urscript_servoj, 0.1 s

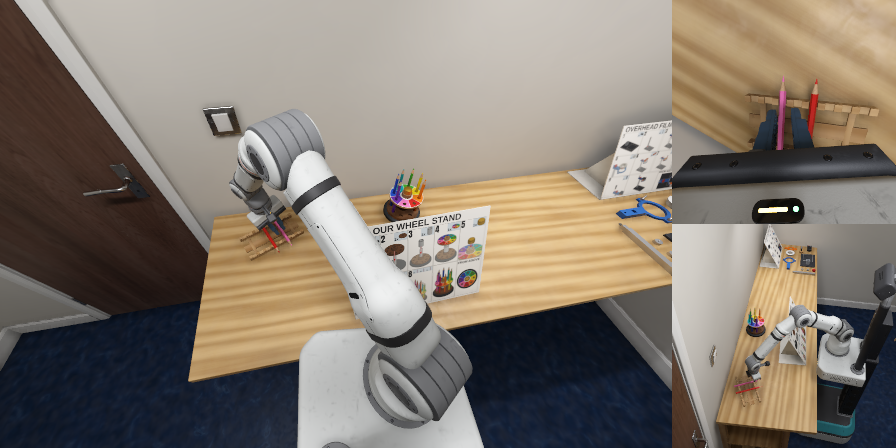R joints -37 49 90 -16 49 10, 542 309 89, 3 -24 -97, -61 76 -20, 17. Torso joints 559. Base. Camera -1 145 784, 62 -4 -78, -7 -100 0
servoj([-0.6492, 0.8602, 1.5707, -0.2738, 0.8546, 0.1789])
rq_move(216)
set_torso([0.559])
set_base([0.000, 0.000, 0.0000])

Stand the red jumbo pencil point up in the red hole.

servoj([-0.6353, 0.8892, 1.5723, -0.0858, 0.7147, 0.1243])
